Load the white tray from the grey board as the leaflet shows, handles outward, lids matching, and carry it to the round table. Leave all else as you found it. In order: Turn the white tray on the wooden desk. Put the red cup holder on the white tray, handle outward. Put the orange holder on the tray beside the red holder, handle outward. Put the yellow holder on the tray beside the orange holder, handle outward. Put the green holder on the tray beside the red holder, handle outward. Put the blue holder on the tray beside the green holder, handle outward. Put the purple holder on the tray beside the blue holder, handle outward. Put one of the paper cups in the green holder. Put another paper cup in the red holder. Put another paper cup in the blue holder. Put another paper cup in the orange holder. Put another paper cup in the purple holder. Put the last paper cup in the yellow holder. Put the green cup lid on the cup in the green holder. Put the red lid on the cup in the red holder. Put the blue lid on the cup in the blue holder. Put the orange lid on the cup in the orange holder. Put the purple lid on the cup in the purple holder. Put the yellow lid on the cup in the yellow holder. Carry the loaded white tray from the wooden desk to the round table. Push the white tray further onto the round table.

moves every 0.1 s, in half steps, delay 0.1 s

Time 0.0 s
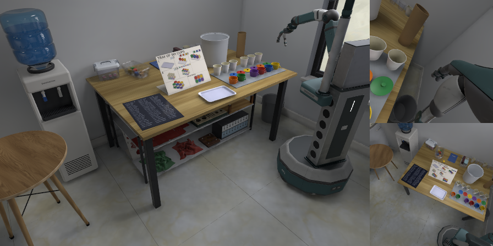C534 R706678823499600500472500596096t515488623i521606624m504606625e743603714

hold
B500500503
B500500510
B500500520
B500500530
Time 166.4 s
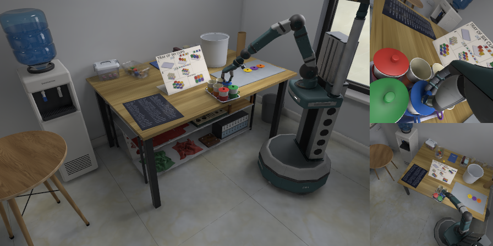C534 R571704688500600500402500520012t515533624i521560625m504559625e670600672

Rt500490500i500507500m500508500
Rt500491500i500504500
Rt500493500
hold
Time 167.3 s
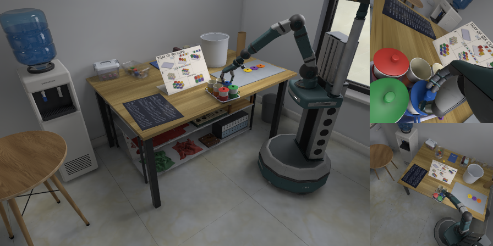C534 R571704688500600500402500520026t515525624i521566625m504567625e670600672

R500498500
R500478500t499495502i500505501m500502501
R502460504
R517456523500506500500t499493502
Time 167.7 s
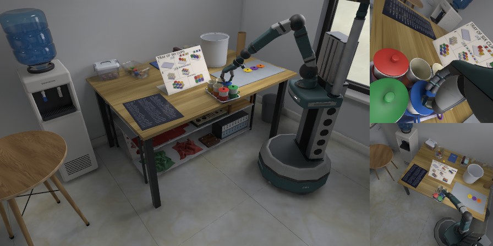C534 R571702688500600500402500520016t516533623i521562624m504565624e671599672

R537462550500512500500
R559478576500520498500
R572492598500526498500
R579500609500528500500
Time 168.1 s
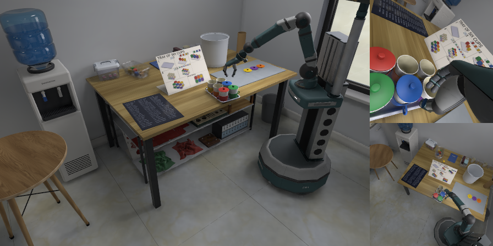C534 R581694700500600500405500531026t515526625i521567625m504567625e682596673

R583500613500530500500
R585500615500530498500
R585500615502532498500
R585502617502532500500
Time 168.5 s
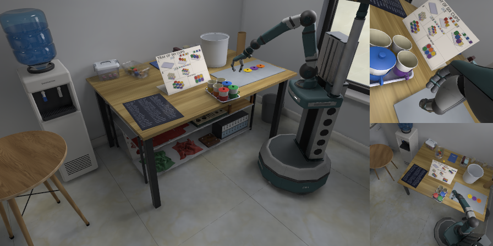C534 R597694723500600499414500551026t515526625i521567625m504567625e689594674

R587502617502532500500
R587500617500532498500
R587500617500532498500
R587500617502532500500
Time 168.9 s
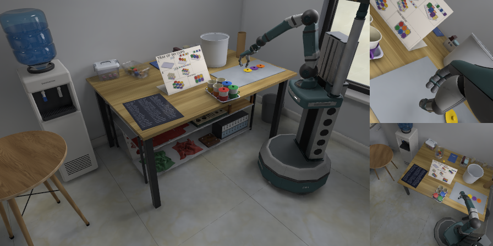C534 R612694743500600499427500568026t515526625i521567625m504567625e691594677

R589500617502530500500
R589500617502530498500
R589500617502530498500t500501500i500499500
R589502615502528500500
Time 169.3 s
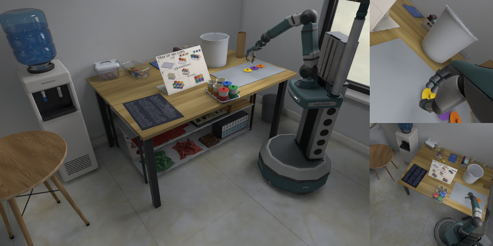C534 R630694766500600499444500583026t515526625i521567625m504567625e692595683

R589502613502526500500
R589500613502526498500
R589502613500524498500
R587512609502522500500
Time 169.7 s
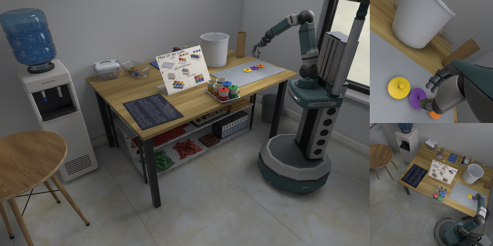C534 R647694790500600499462500592025t515527625i521567625m504567625e692598694

R578526597502518500500
R554552567502512500500
R530574536502506500500
R515572515
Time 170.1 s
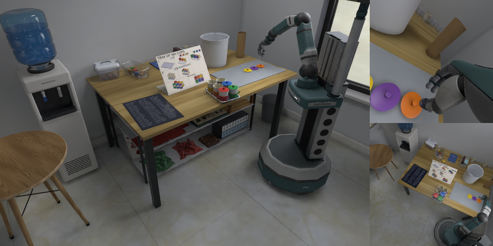C534 R662702810500600499475501597025t515527625i521567625m504567625e692606710

R506556504
R504532500
hold
R500502500500500500500
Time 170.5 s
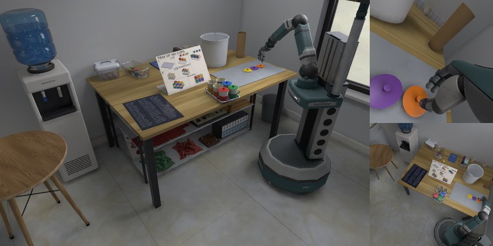C534 R663712811500600500475500597025t515527625i521567625m504567625e692609714

R500500500
R500504500
R500520500
R500538500t500501500
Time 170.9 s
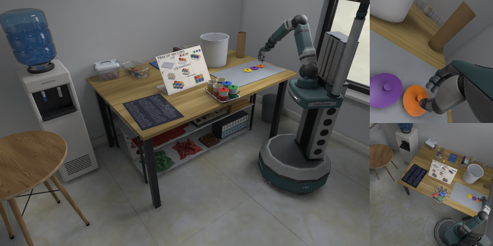C534 R663714811500600500475500597025t515527625i521567625m504567625e692609715

R500544500t500505499i500498500m500498500
R500540500t500501500i500501500m501500500
R500522500t500504499i500498499m500498499
Rt500499500i500501500m500499500
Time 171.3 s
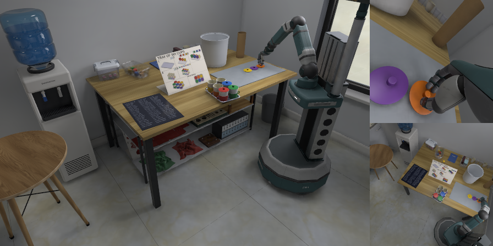C534 R663722811500600500475500597022t515529624i521566625m504566625e691612718

R500500498t500503500i500497500m500498500
Rt500506499i500496500m500498500
R500500500t500503500i500497500m500496500
Rt500503500i500496500m500495500
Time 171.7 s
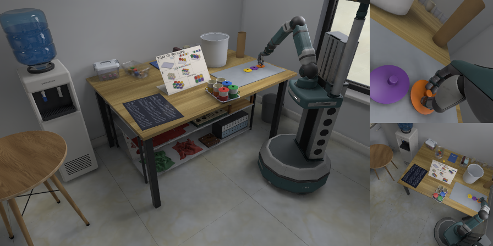C534 R663722811500600500475500597014t515534624i521562625m504564625e691612718

R500502500i500497501
Rt500502500i500496500m500495500
Rt500501500i500495500m500495500
Rt500498500i500500499m500495500
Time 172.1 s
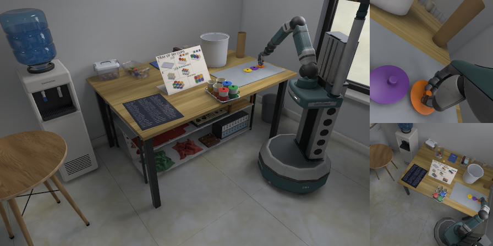C534 R663722811500600500475500597010t515534624i521560626m504558625e691612718

Rt500501500i500499500m500500499
Rt500505499i500497499m500500499
Rt501510497i500494498m500500499
Rt501511497i500493498m500498499
hold
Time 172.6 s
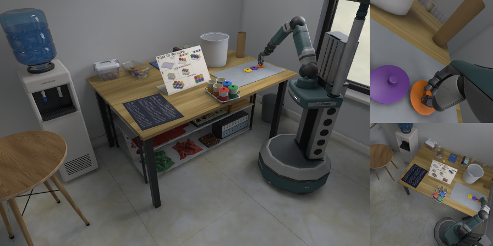C534 R663722811500600500475500597009t515535624i521558625m504558625e691612718

Rm500497499
R500498500
R500480500
R500456500t500507498
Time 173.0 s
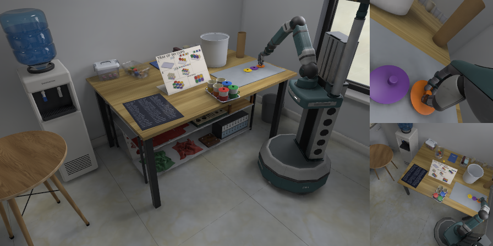C534 R663721811500600500475500597008t516535624i522558625m504557625e691612718

R500430500t500505498i499495498m501498499
R500410500
R496400494
R485400483500496500500i499496499m500499500
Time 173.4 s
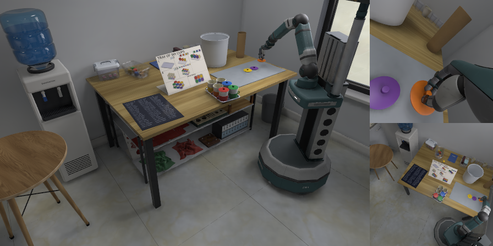C534 R663703810500600500475500597008t515534624i521558625m504557625e693606709

R459430452500490500500
R433466422500484500500t501508498
R420490405498478500500i500495498m500498499
R414498399498476500500t501509498i500494498
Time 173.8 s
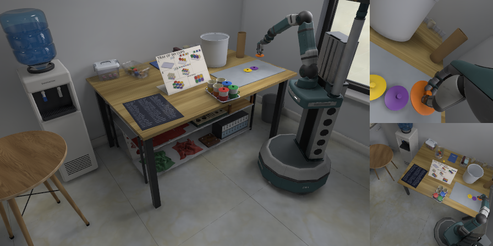C534 R651693796500600500465500594008t515535624i521558625m504558625e692599697

R411500397498476500500i500493498m500497499
R409500397498474500500
R409502395500472500500
R409502395500472500500
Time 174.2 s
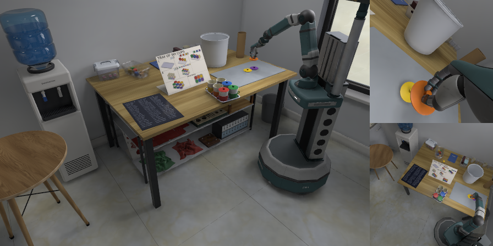C534 R633693775501600501447500585008t515535624i521558625m504557625e691596686

R409502395498472500500
R409502395498472500500
R407500394498470502500
R407502392498470502500
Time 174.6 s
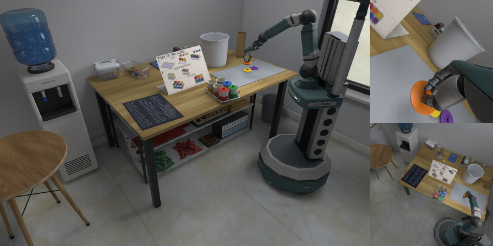C534 R618693756501600501432500574008t515535624i522558625m504557625e691595681

R407502392498470500500
R407500392498470500500
R409500391498470502500
R409502391498470502500
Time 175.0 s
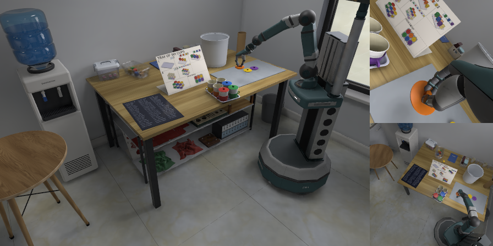C534 R599692734501600500418500557008t515535624i522558625m504557625e688595677

R409502391498470500500
R409502391498472500500
R409502391498472502500
R409502389500474502500
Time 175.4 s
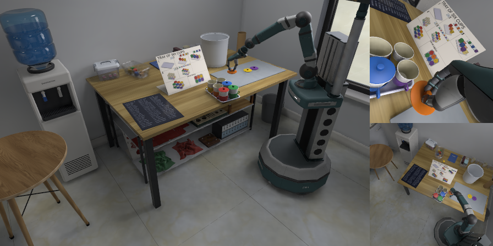C534 R581693713501600500408501538008t515535624i522558625m504557625e681596676

R411502391498474502500
R415502393498476502500
R424502405498480502500
R435504418500482502500
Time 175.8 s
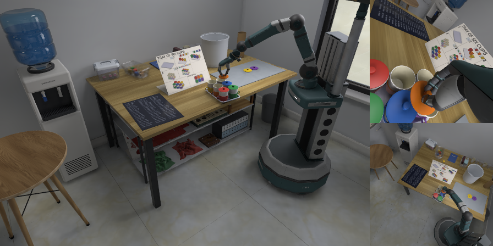C534 R563693691501600500402501521008t515535624i522558625m504557625e671600673

R450510437500488502500
R467516456498492500500
R483512477
hold
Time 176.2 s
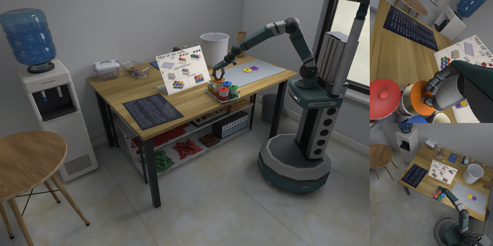C534 R554695680501600500401501512008t515535624i522558625m504557625e662603670

R500500496
Rt502509497i499493497
R500502498
R500514500
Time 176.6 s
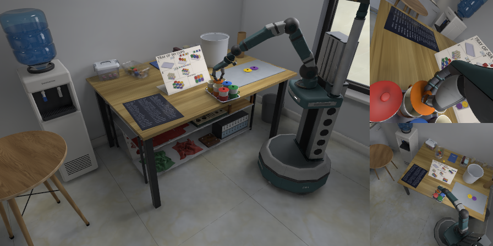C534 R554695680500600500401500512007t516535624i521558625m504557625e662604670

R500528500t501506498i499495498m500499499
R500534500
R502530500
R500524500
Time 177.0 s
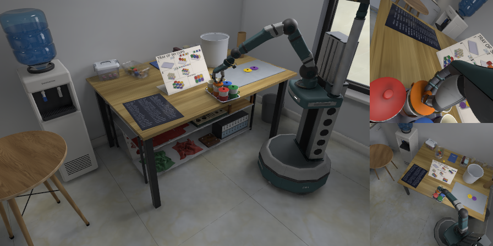C534 R554701680500600500401500512008t516535624i521558625m504557625e659605670

R500518500t501505499i500496499m500499500
R500510500t500502500i500499500m500499500
Rt500499500i500501500m500501500
Rt500497500i500503500m500504500
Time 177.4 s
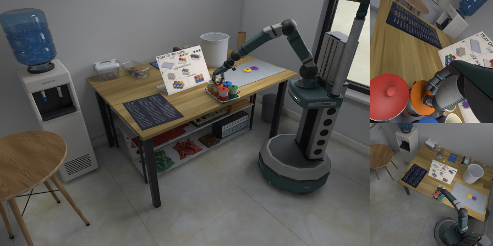C534 R554704680500600500401500512009t516534624i521559625m504557625e658606671

Rt500495500i500505500m500506500
Rt500491500i500509500m500511500
Rt500490500i500510500m500508500
Rt500491500i500509500m500505500
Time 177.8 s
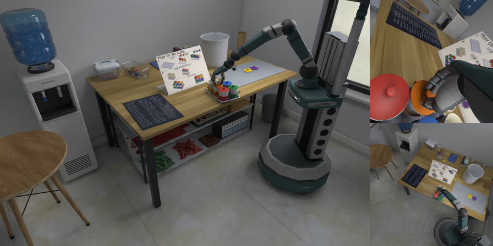C534 R554704680500600500401500512025t515526624i521566625m504567625e658606671

Rt500496500i500506500
Rt500501500
Rt500504500i500501500
Rt500508499i500496500m501499500
Rt500511498i500493499m501498499
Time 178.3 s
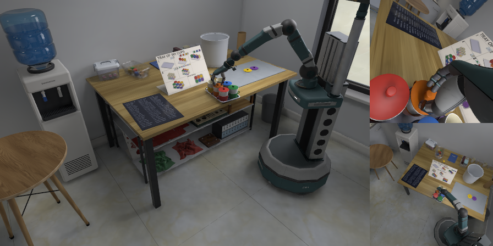C534 R554704680500600500401500512030t516525624i521572625m504568625e658606671

Rt500510498i500493499m500497499
Ri500495499m500497499
Rt500493502i500502501m500501501
hold
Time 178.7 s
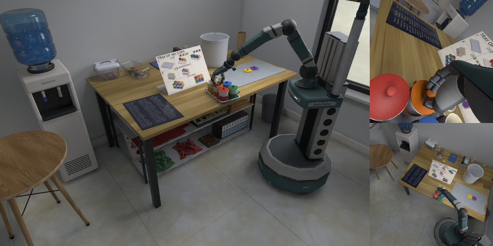C534 R554704680500600500401500512016t516534622i521565624m504566624e658606671

hold
R500480500
R502460504t500498500
R517454523500504500500
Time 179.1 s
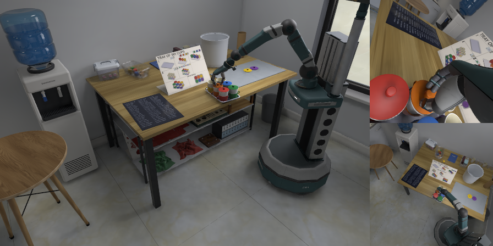C534 R554702680500600500401500512026t515526625i521568625m504567625e659605671

R537462548500510500500
R557478577500516500500
R574492596500522500500t500501500
R581498605500524500500
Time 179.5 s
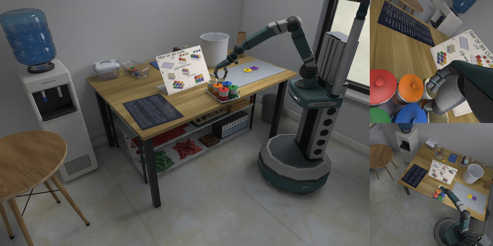C534 R561694689500600500402500519027t515525624i521568625m504567625e667601672

R583500609500526500500
R583502611500526498500
R583500613500528498500
R585500613502528498500
